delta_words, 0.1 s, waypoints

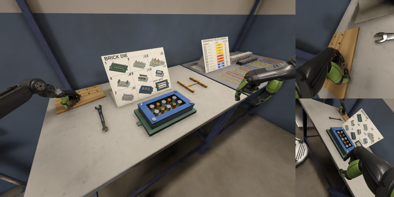R 356 237 293, 0 100 0, -87 0 50, 19, tips 15 23 124, 15 71 126, 7 43 74, -10 40 66, -21 40 60. L -450 432 480, -1 100 0, -24 0 -97, 15, tips 18 -26 106, 17 -68 107, 6 -44 74, -10 -40 66, -21 -39 60. Base. Camera 439, 0 62 78, 100 0 0

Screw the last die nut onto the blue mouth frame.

R away 1 open 1t500500500i500500499m500500500r500500500l500500500 L down 2 ccw 1 open 1t499500500i500499501m500500500r500500500l501500499 B500500500
